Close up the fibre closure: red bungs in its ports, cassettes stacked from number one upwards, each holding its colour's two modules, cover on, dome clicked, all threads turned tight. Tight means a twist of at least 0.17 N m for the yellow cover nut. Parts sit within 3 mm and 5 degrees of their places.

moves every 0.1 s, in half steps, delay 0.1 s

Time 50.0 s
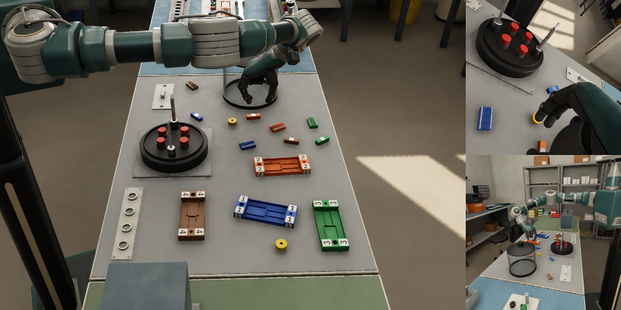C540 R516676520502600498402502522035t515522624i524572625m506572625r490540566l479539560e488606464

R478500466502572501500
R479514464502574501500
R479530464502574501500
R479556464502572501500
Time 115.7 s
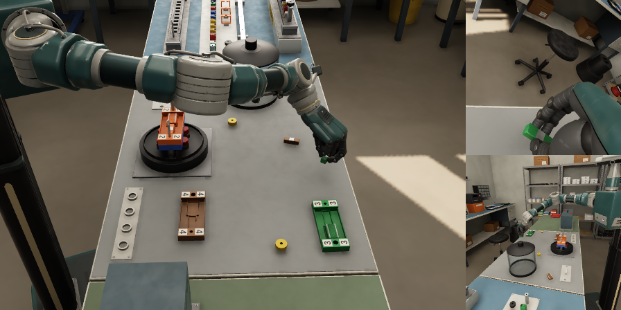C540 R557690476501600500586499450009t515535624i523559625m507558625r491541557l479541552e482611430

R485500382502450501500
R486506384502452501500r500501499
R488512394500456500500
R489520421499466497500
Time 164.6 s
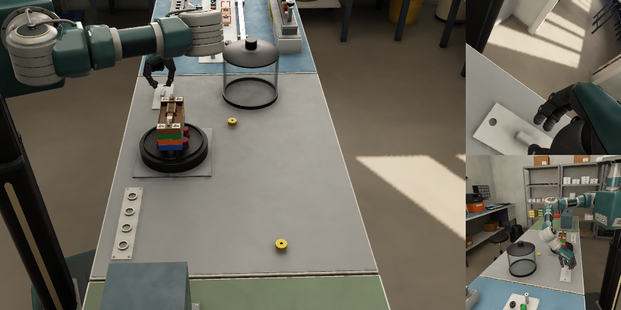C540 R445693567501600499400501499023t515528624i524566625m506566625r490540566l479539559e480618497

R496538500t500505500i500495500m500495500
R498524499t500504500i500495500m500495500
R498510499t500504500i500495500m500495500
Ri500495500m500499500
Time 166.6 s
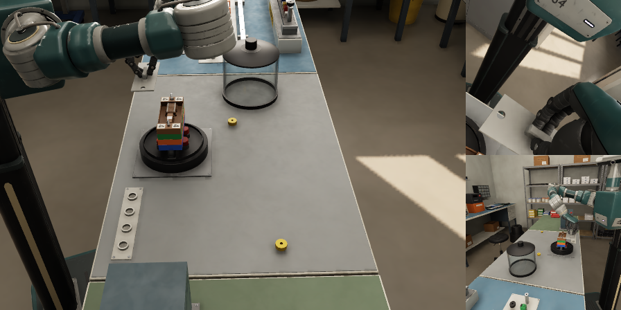C540 R443656521501600500400501499007t515536624i523558625m506557625r490542557l479541552e485592448

R569512410
R558524434497500501500
R539526461
R519518482
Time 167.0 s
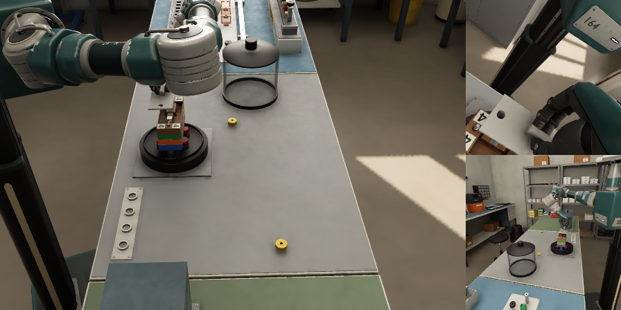C540 R457657502500600500400500499007t515536624i523558625m506557625r490543556l478542551e480596427

hold
hold
hold
R497500501
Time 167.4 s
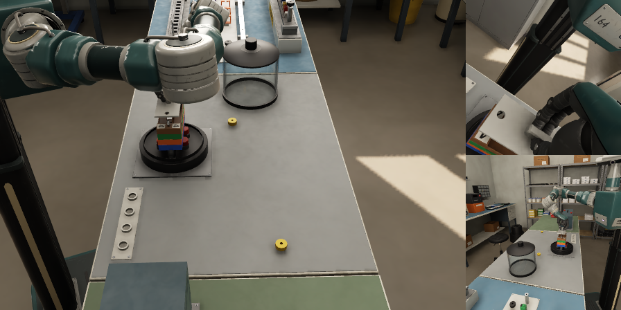C540 R459659499500600499400500499007t515536624i523558625m506557625r490543556l478542551e479598426

hold
R497500503
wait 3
R497508503500498500500
R497518503499496502500
R497526503e505506509
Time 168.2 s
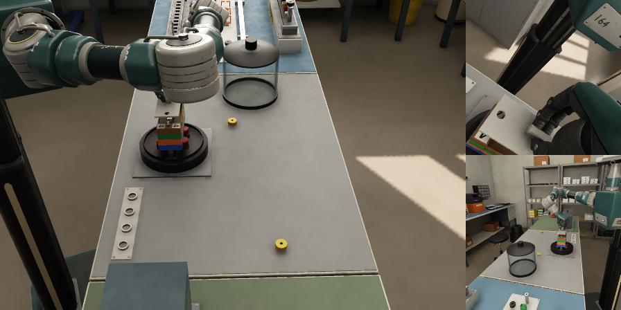C540 R459660499500600499400500498007t515536624i523558625m506557625r490543556l478542551e479598426

R497530501500498500500
R497528501
R497522501
R497512501
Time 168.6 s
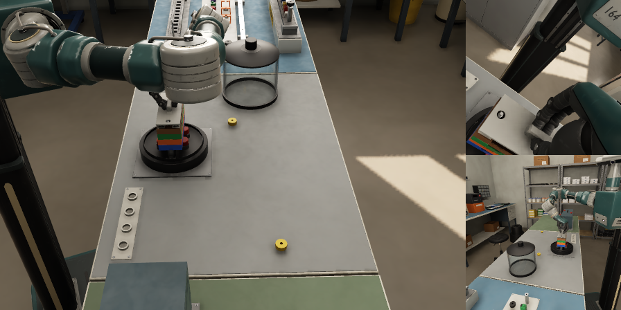C540 R459666500499600499400499496007t515536624i523558625m506557625r490543556l478542551e480600427

hold
hold
R497500501t501515495i499493498m500493497
Rt500505498i500498499m500498499
Rt500499500i500501500m500501500
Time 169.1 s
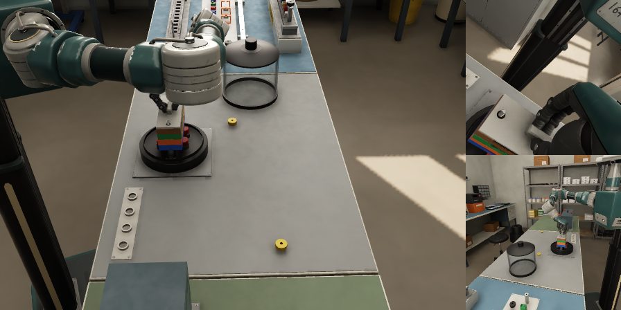C540 R459667500500600499400500496007t515536624i523558625m506558625r490543556l478542551e480601428

Rt500499500i500501500m500501500
Rt500499500i500502500m500502500
Rt500498500i500502500m500502500
Rt500496500i500503500m500503500
hold
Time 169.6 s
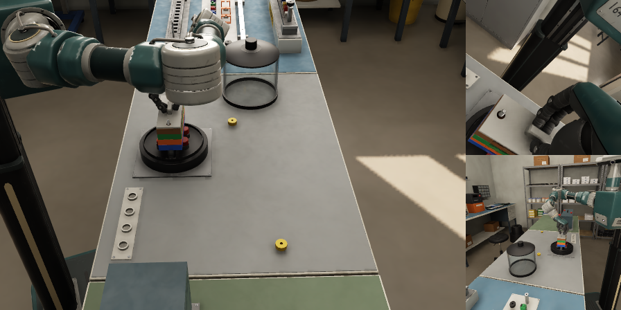C540 R459668500500600499400500496013t515533624i524561625m506560625r490543556l478542551e480601428

Rt500497500
hold
R497498501
R497490501
R497476501t500497500i500503500m500504500r500499502l500499501
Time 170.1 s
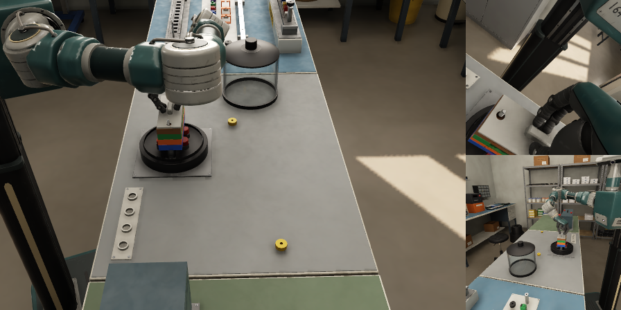C540 R459667500500600499400500496018t514530624i524563625m506562625r490543556l478542551e480601428

R497456501t500492500i500509500m500509500r500499504l500498504
R497444501i500509500m500509500l500499503
R497450501r500499506l501499505
R497468503
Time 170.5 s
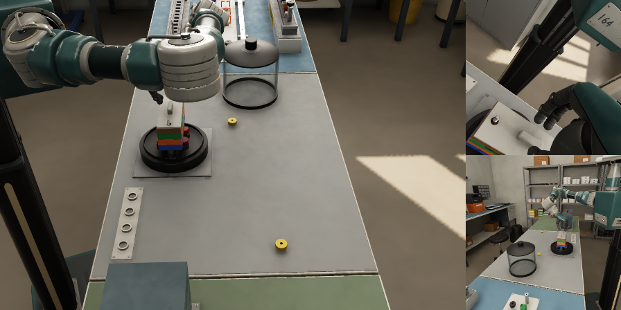C540 R459659499500600499400500496031t514524624i524570625m506570625r490542559l478540554e479597426

R497484503r500499505l500500503
Rr500500502l500500502
Rr500500502l500500502
R497500501
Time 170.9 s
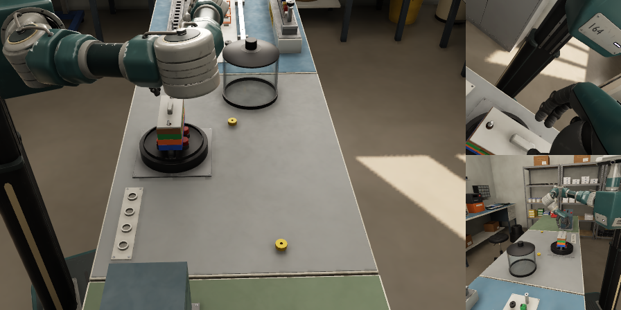C540 R459655500500600499400500496035t514522624i524572625m506572625r490540565l478540559e479596426

B499501499
B498503491
B495507475
B491512457
B488517443
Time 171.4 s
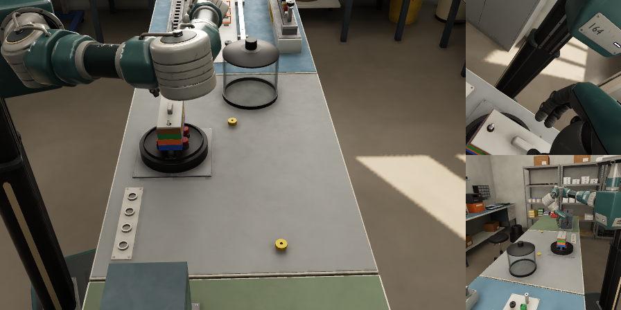C540 R458655498499600499400499499035t514522624i524572625m506572625r490540566l478540559e476596424

B487520435
B486522432
B487521434
B488518442
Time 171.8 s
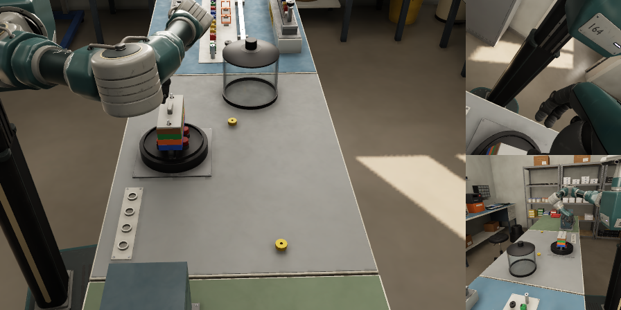C540 R449655488500600499402500517035t514522624i524572625m506572625r490540566l478540559e454596413

B491514454
B494509470
hold
hold
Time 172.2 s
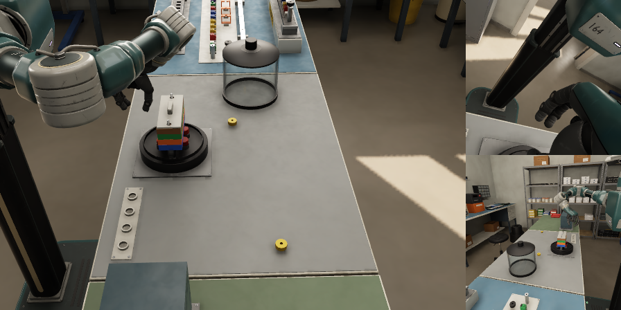C540 R442655482499600499405500531035t514522624i524572625m506572625r490540566l478540559e435596407

hold
R505500509500490500500 B500501498
R510498517500478500500
R524498530500458500500
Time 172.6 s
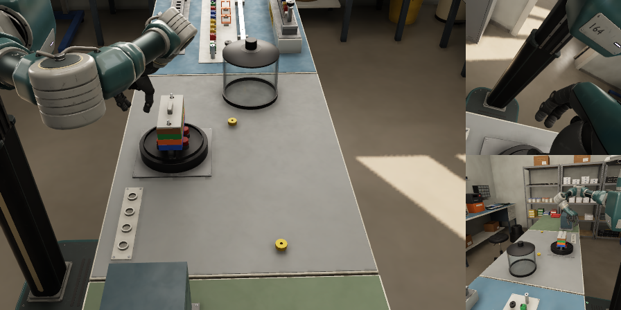C540 R443655482499600500404499529035t514522624i524572625m506572625r490540566l478540559e436596407

R537498539500442500500
R548500544500432500500
R550500544501430498500
R548500544501428498500e546490593
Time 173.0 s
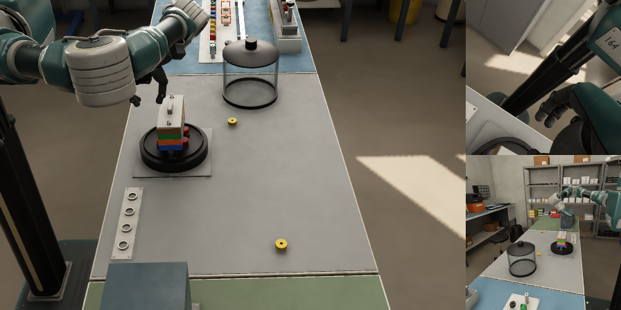C540 R450655489499600499400499491036t514522624i524572625m506572625r490540566l478540559e447595422

R546500545501428498500e536470597
R548498545501428498500e522446602
R548498545501428498500e511436603
R548498544498428499500e502440597
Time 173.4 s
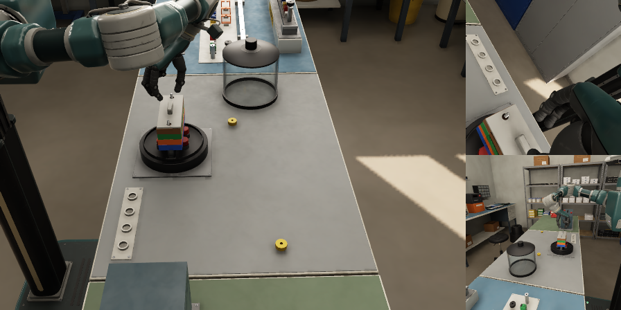C540 R461655499499600500418500443036t514522624i524572625m506572625r490540566l478540559e455590443

R548498544500428500500e502466584
R548500544501428498500e504490565
R548502544501428498500e505502553
R548510544501428498500e505506548
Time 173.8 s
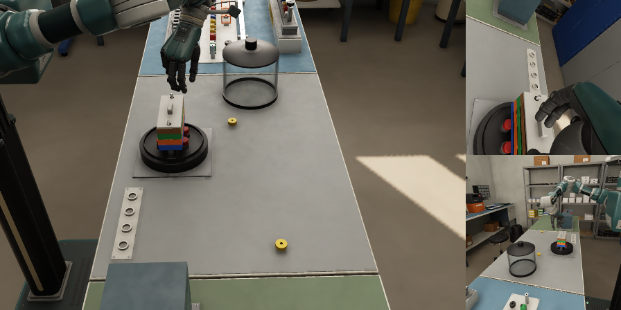C540 R472655508500600500458499409036t514522624i524572625m506572625r490540566l478540559e455582461

R548524545501428498500
R548552545501428498500
R548578545500428500500
R548598545500426500500
